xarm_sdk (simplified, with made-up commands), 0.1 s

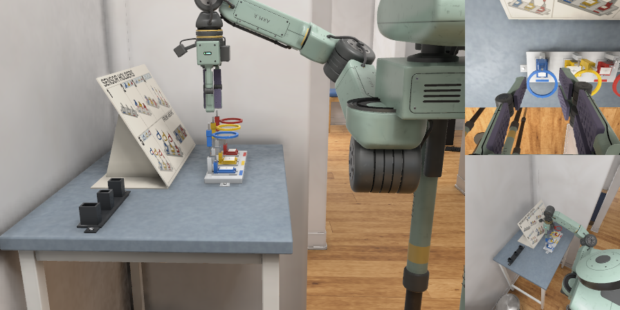R 569 -313 193, 1 0 -100, 0 -100 0, 45. Base. Camera 420 823 369, 8 -96 -26, -100 -8 -2
arm.set_servo_cartesian([569.2, -313.2, 192.9, 179.8, -0.4, 0.1])
arm.set_gripper_position(316)
base.move(0.0, 0.0, 0.0)

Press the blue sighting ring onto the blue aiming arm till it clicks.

arm.set_servo_cartesian([553.4, -313.4, 207.9, 179.9, -0.3, 0.1])
arm.set_gripper_position(496)
base.move(-0.1, 0.0, 0.0)
